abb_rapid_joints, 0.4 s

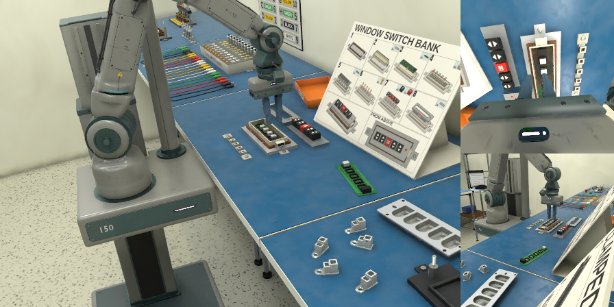R joints -76 16 17 115 -6 49 95, 57 431 64, 0 0 -100, 3 -100 0, 20. Torso joints 401. Base. Camera 1250 28 601, -87 20 -45, 28 95 -12
MoveAbsJ [-76.0,16.2,16.8,114.9,-6.3,49.5,94.6], vmax, fine, tool0;
g_MoveTo 19.8;
Set_torso [400.7];
Set_base [0.0,0.0,0.0];

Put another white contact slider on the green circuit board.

MoveAbsJ [-80.7,16.5,18.9,118.9,-7.3,45.7,100.3], vmax, fine, tool0;
Set_base [-0.1,0.0,0.0];
